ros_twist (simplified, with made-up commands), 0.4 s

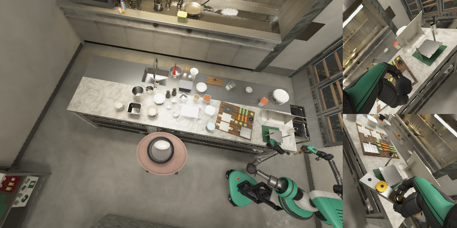R 565 3 299, 0 0 -100, 62 78 0, 26, tips 15 27 125, 23 68 125, 6 68 125, -10 43 56, -22 42 50. L 373 421 383, -1 0 -100, -99 -11 1, 48, tips 15 -13 124, 24 -76 126, 6 -75 126, -10 -43 55, -22 -42 51. Base. Camera -459 1279 1925, 34 15 -93, 51 -86 5

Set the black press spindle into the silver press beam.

right_twist: {linear: {x: 0.000, y: 0.000, z: 0.000}, angular: {x: 0.00, y: 0.00, z: 0.00}}
right_gripper: {position: 0.011}
right_thumb: {thumb_x: 0.000, thumb_y: 0.000, thumb_z: 0.000}
right_index: {index_x: 0.000, index_y: 0.000, index_z: 0.000}
right_middle: {middle_x: 0.000, middle_y: 0.000, middle_z: 0.000}
right_ring: {ring_x: 0.000, ring_y: 0.000, ring_z: 0.000}
right_little: {little_x: 0.000, little_y: 0.000, little_z: 0.000}
left_twist: {linear: {x: 0.000, y: 0.000, z: 0.000}, angular: {x: 0.00, y: 0.00, z: 0.00}}
left_gripper: {position: 0.033}
left_thumb: {thumb_x: 0.000, thumb_y: 0.000, thumb_z: 0.000}
left_index: {index_x: 0.000, index_y: 0.000, index_z: 0.000}
left_middle: {middle_x: 0.000, middle_y: 0.000, middle_z: 0.000}
left_ring: {ring_x: 0.000, ring_y: 0.000, ring_z: 0.000}
left_little: {little_x: 0.000, little_y: 0.000, little_z: 0.000}
cmd_vel: {linear: {x: 0.028, y: -0.022}, angular: {z: 0.033}}
